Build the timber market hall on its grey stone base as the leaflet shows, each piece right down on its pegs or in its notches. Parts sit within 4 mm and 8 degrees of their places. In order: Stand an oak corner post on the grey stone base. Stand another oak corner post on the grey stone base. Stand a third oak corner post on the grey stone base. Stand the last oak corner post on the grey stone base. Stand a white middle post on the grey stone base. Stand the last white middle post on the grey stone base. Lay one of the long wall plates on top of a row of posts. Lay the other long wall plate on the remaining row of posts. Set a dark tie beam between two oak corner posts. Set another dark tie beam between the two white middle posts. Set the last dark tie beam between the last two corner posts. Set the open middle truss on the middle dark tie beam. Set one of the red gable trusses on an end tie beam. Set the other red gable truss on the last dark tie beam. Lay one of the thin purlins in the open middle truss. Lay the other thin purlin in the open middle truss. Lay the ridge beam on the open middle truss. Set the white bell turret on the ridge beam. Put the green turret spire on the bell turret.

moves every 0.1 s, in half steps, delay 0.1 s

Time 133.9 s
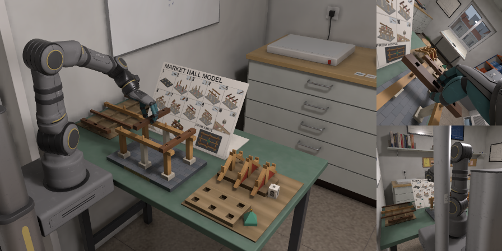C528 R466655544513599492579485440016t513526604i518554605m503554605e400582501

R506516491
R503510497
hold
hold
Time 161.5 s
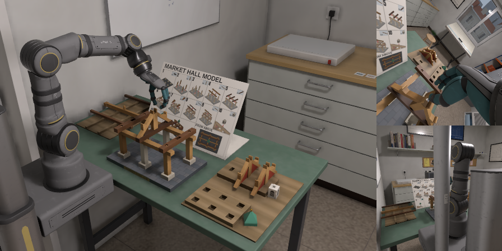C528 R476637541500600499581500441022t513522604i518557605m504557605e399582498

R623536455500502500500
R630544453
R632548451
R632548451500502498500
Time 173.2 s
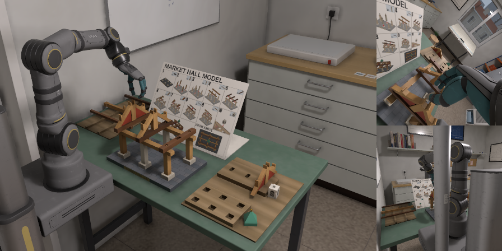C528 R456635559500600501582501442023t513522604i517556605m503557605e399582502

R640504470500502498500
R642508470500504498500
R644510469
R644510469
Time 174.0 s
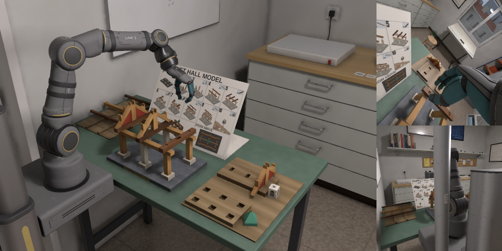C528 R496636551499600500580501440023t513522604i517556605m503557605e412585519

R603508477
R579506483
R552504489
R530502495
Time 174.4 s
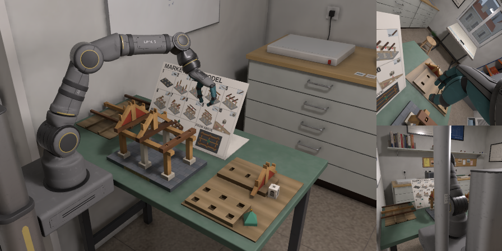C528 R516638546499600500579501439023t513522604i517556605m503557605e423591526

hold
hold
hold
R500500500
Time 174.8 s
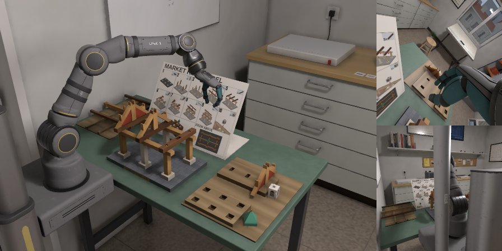C528 R520638546500600500579500439023t513522604i517556605m503557605e426593527

hold
B499497500
B496486500
B492472500
B487458499
B484448499
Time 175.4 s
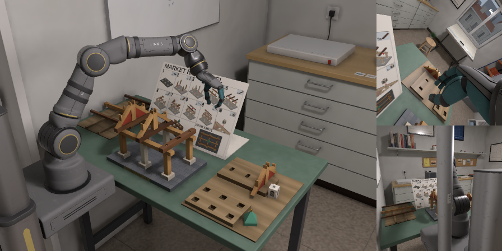C528 R523638542500600500579500439023t513522604i517556605m503557605e429593522

B483442499
B483441499
B483445499
B485453500
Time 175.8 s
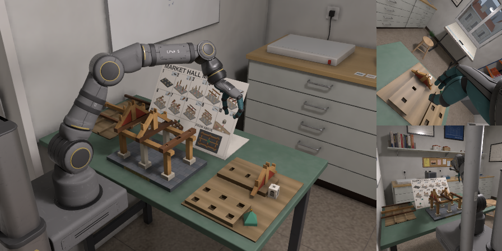C528 R537638521500600500579500439023t513522604i517556605m503557605e442593503

B489464500
B494479500
hold
hold
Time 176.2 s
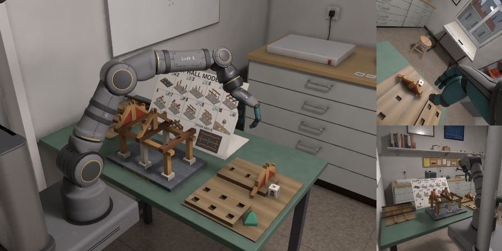C528 R546638507500600501579501439023t513522604i517556605m503557605e452593490

hold
hold
hold
hold
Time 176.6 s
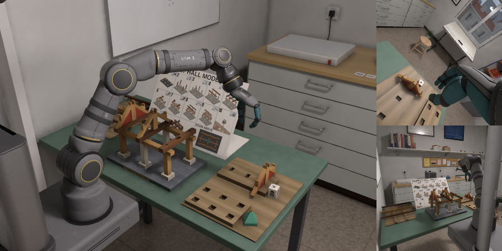C528 R546638508500600500579500439023t513522604i517556605m503557605e452593490

R509512498
R520526495
R537548491
R552570489
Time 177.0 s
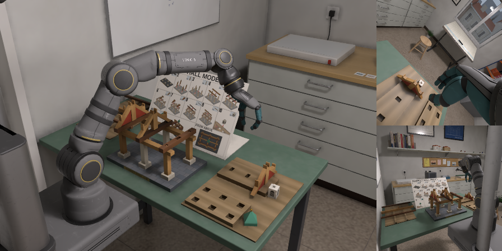C528 R547640507500600500579500439023t513522604i517556605m503557605e452593490

R568590484500502500500
R574606484
R570608483
R557604486500502500500
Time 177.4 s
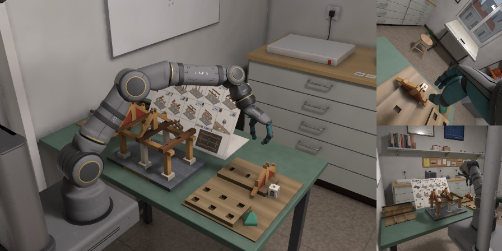C528 R557654505500600500579500438023t513522604i517556605m503557605e460600493

R540586490
R522566495
R511540497
hold
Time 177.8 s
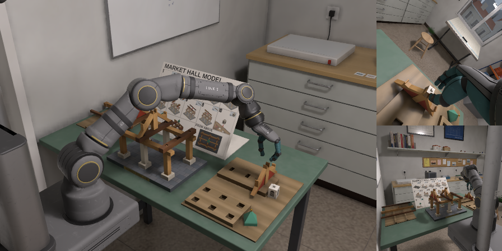C528 R564668504499600500578501438023t513522604i517556605m503557605e467608494

hold
R500500500
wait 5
R498498500
hold
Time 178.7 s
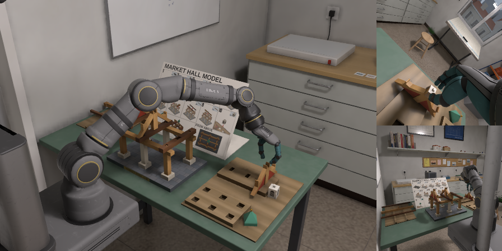C528 R564669504500600500578500438023t513522604i517556605m503557605e468608495

hold
hold
R500516500
R500534500
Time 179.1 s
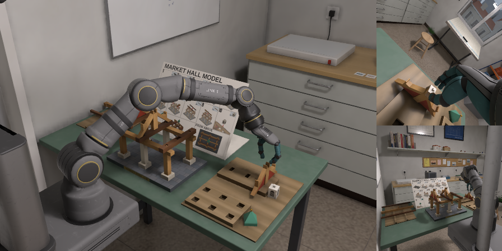C528 R564669504500600500578500438023t513522604i517556605m503557605e468608495

R500554500
R500560500
R500552500
R500538500
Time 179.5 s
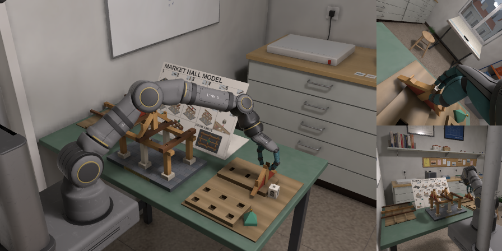C528 R564677504500600500578500438023t513522604i517556605m503557605e468610496

hold
R500510498
hold
hold
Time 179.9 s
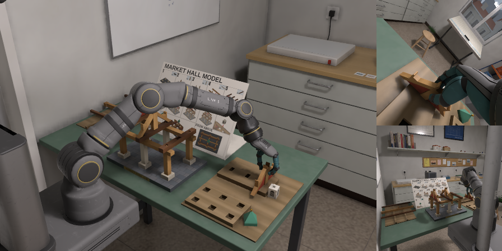C528 R563680504500600500578500438023t513522604i517556605m503557605e469611497

hold
R500500500t500503500i500498500m500497500
Rt500505500i500496500m500495500
R500502500i500496500
Rt500504500i500496500m500495500
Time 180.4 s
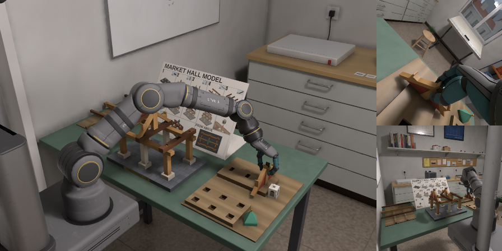C528 R563681504500600500578500438017t513525604i517554605m503554605e469611497

Rt500504500i500496500m500495500
Ri500496500m500495500
Rt500499500i500495500m501500500
R500498500t500504499i500498499m500498499
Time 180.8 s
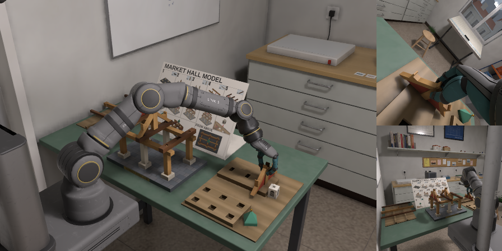C528 R564681504500600500578500438011t513526605i517550606m503550606e469611497

R500488500t501509497i500497498m500497498
R500474500t501514495i500495497m500496498
R495454503t501513496i500494498
R484440506i500493498m501496498
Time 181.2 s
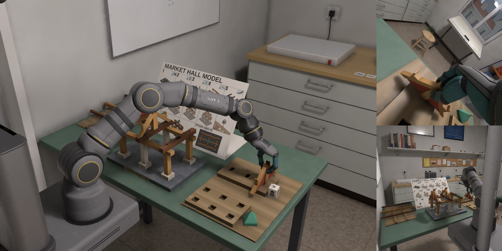C528 R563679504500600500578500437010t513528604i518550605m503550605e469611496

R455432515t501511497m500495498
R424430524498500500500m500495498
R395434533
R379438537500502500500
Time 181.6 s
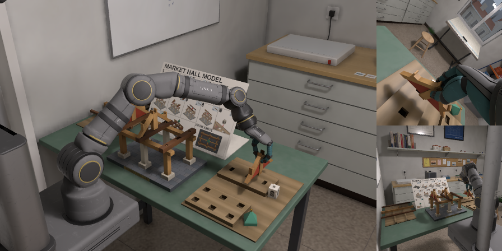C528 R556669506500600500578500438009t513528604i518550605m503550605e463605496

R370442539
R366442540
R366442540
R366442540
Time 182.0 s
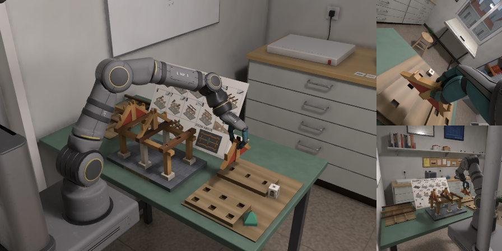C528 R536659512501600500578500437009t513528604i518550605m503550605e448593493

R366444540
R365444542
R365444542498502501500
R368444541
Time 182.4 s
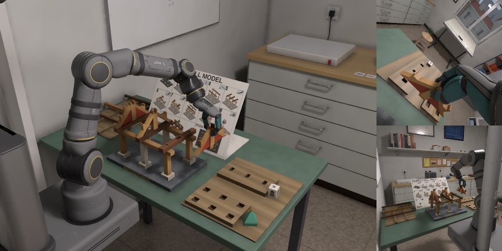C528 R515650519501600501578500437009t513528604i518550605m503550605e436586485

R379450537
R393460532
R421476525
R448492518
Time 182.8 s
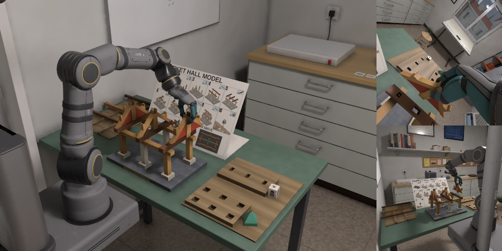C528 R497643524501600500577499437009t513528604i518550605m503550605e430583477

R470502511
R484504506
hold
hold
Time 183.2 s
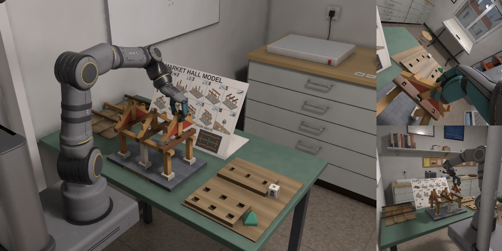C528 R491643526501600499577499436009t513528604i518550605m503550605e428583475

R500500500
R500500500
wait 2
R500504500500496500500
R500508498500494502500
R500514498
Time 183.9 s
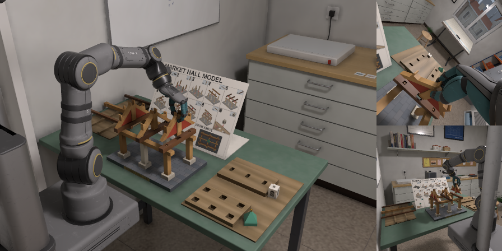C528 R491643526500600499577499437009t513528604i518550605m503550605e428583475

R502516499
R502516499
R502514500
R502516500
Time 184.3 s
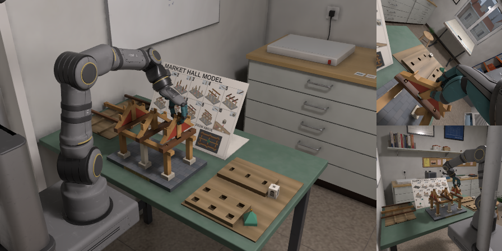C528 R491646526500600499579500438009t513528604i518550605m503550605e428583475

R502520500
R502520499
R502516499
hold
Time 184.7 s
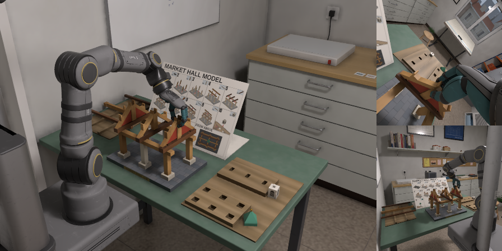C528 R491648526500600499579500438009t513528604i518550605m503550605e428583476

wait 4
Rt500506498i499496499m500498499
Rt500501500i500499500m500499500
Rt500499500i500501500m500501500
Rt500498500i500502500m500502500
Rt500498500i500503500m500503500
Rt500498500i500503500m500503500
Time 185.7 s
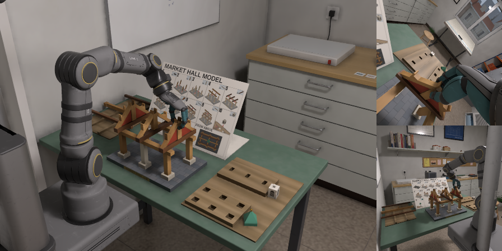C528 R491649526500600499579500438012t513526605i518551605m503551606e429583476

Rt500495500i500505500m500506500
Rt500496500
hold
hold
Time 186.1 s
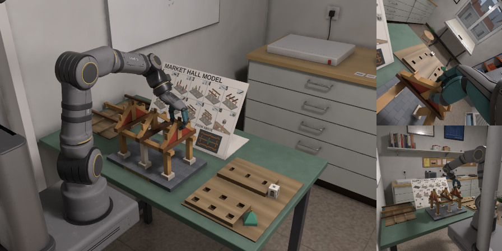C528 R491650526500600499579500438022t513522604i518556605m503557605e429583476

hold
R500498500
R500492500
R500482500
R502462500
R501440502
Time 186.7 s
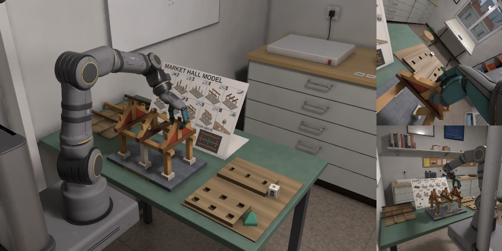C528 R491649526500600499579500438024t513521604i518557605m503558605e428583476

R493424511500498500500
R481418526500494500500
R463432548500484500500
R447454571500472500500
